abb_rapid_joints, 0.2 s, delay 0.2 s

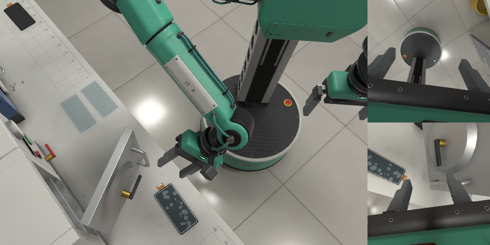R joints -50 144 40 108 79 -87 66, 611 -367 1141, 26 -64 -72, -17 -77 62, 60. L joints 117 16 -87 93 -63 98 -100, 502 -19 1294, 0 0 -100, 0 -100 0, 110. Torso joints 704. Camera 833 -317 1909, -41 -4 -91, -9 100 0
T_ROB_R: MoveAbsJ [-49.7,143.7,40.1,108.5,78.9,-86.9,66.4], vmax, fine, tool0;
T_ROB_R: g_MoveTo 60.2;
T_ROB_L: MoveAbsJ [117.3,15.7,-87.2,93.4,-63.1,98.2,-99.6], vmax, fine, tool0;
T_ROB_L: g_MoveTo 110.0;
Set_torso [704.0];

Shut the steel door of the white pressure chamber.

T_ROB_R: MoveAbsJ [-54.9,144.0,41.8,106.2,71.7,-89.6,68.6], vmax, fine, tool0;
T_ROB_L: MoveAbsJ [117.3,15.7,-87.1,93.4,-63.0,98.2,-99.6], vmax, fine, tool0;
